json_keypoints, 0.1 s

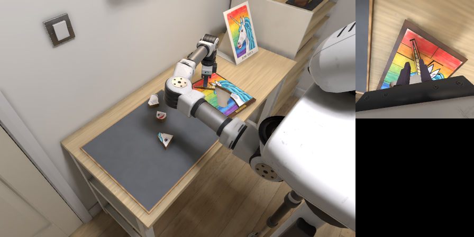R 722 -333 61, 0 0 -100, 56 -83 0, 23. Base. Camera 188 458 842, 45 -49 -74, -74 -67 0
{"arm": {"points": [721.8, -333.0, 181.4, 709.5, -315.3, 61.4, 733.9, -351.0, 61.4]}, "base": [0.0, 0.0, 0.000]}

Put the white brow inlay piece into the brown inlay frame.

{"arm": {"points": [714.0, -300.7, 187.0, 692.9, -264.9, 67.0, 734.8, -336.7, 67.0]}, "base": [-0.1, -0.1, 0.000]}
